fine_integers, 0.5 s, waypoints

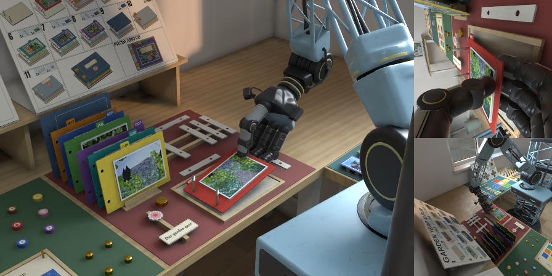R 497 -31 58, -11 86 -50, 5 -50 -87, 0, tips 0 5 168, 30 25 177, 0 25 177, -30 26 177. Camera -335 735 747, 68 -54 -50, -62 -78 0
49727,-3140,5800,-20919,-1184,846,0,0,463,16822,3034,2498,17697,0,2522,17708,-3034,2553,17712

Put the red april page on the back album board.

49903,-4828,5815,-20929,-1209,804,0,0,348,16835,3034,2616,17714,0,2645,17731,-3034,2681,17735
